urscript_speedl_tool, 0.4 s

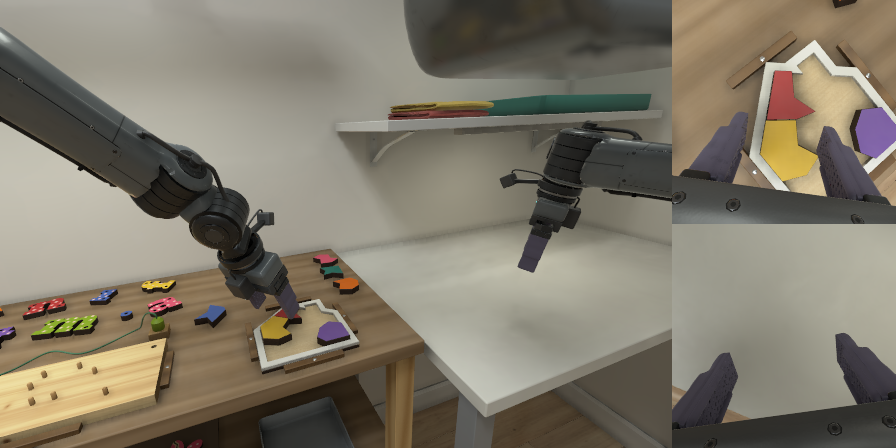R 383 266 606, -17 98 11, 57 0 82, 94. L -124 306 520, 21 90 39, 88 0 -48, 67. Base. Camera 365, -1 29 96, 100 4 0

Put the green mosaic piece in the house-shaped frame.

speedl(in_tool([0.000, 0.000, 0.000, 0.00, 0.00, 0.00]), a=5) # right
rq_move(0) # right
speedl(in_tool([0.136, -0.140, 0.019, -0.01, 0.04, 0.03]), a=5) # left
rq_move(74) # left
set_base([0.000, 0.000, 0.000])
